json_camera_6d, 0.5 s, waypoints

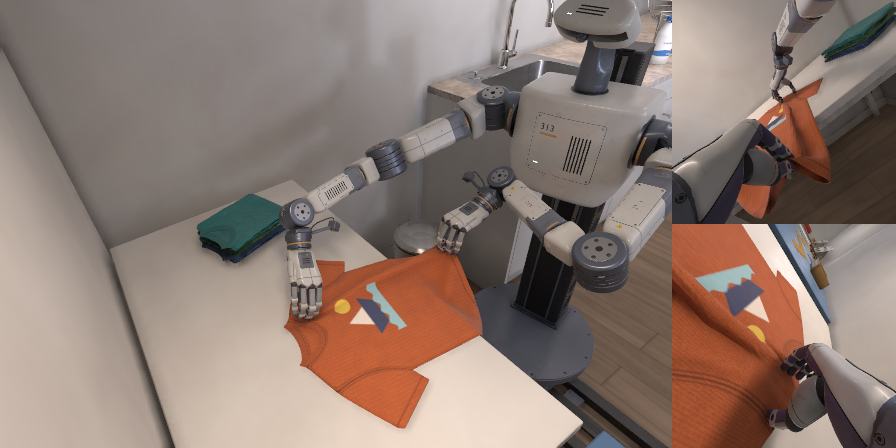R -76 197 1039, -18 88 43, 42 47 -78, 59, tips 14 10 124, 21 84 125, 4 84 125, -13 84 122, -28 86 109. L 292 59 1136, -25 87 43, 85 -2 53, 0, tips 16 -42 125, 22 -54 127, 6 -52 126, -12 -47 122, -28 -49 109. Base. Camera 1567, -8 -80 -59
{"right": {"position": [-0.076, 0.197, 1.039], "rotation": [0.891, -0.037, 0.453, 0.416, 0.469, -0.780], "gripper": 0.059, "thumb": [0.014, 0.010, 0.124], "index": [0.021, 0.084, 0.125], "middle": [0.004, 0.084, 0.125], "ring": [-0.013, 0.084, 0.122], "little": [-0.028, 0.086, 0.109]}, "left": {"position": [0.292, 0.059, 1.136], "rotation": [-0.470, -0.499, 0.728, 0.845, -0.016, 0.534], "gripper": 0.000, "thumb": [0.016, -0.042, 0.125], "index": [0.022, -0.054, 0.127], "middle": [0.006, -0.052, 0.126], "ring": [-0.012, -0.047, 0.122], "little": [-0.028, -0.049, 0.109]}, "base": [0.000, 0.000, 0.000]}

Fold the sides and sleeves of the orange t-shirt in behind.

{"right": {"position": [-0.076, 0.197, 1.039], "rotation": [0.892, -0.039, 0.451, 0.415, 0.468, -0.780], "gripper": 0.059, "thumb": [0.015, 0.010, 0.125], "index": [0.021, 0.084, 0.125], "middle": [0.004, 0.084, 0.125], "ring": [-0.013, 0.084, 0.122], "little": [-0.028, 0.086, 0.109]}, "left": {"position": [0.292, 0.060, 1.136], "rotation": [-0.469, -0.499, 0.728, 0.846, -0.017, 0.534], "gripper": 0.000, "thumb": [0.021, -0.083, 0.100], "index": [0.018, -0.027, 0.113], "middle": [0.005, -0.040, 0.119], "ring": [-0.012, -0.047, 0.122], "little": [-0.028, -0.049, 0.109]}, "base": [0.000, 0.000, 0.000]}
